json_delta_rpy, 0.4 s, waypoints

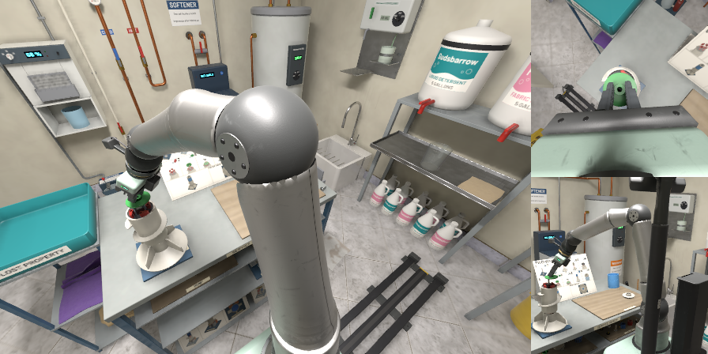R 565 188 308, 37 37 -85, 70 -71 0, 19. Base. Camera 4 105 737, 64 -41 -65, -54 -84 0

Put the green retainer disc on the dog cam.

{"arm": {"position": {"x": 2.6, "y": 1.8, "z": -1.1}, "rotation": {"roll": 0.0, "pitch": 0.0, "yaw": -0.1}, "grip": 0.00}}
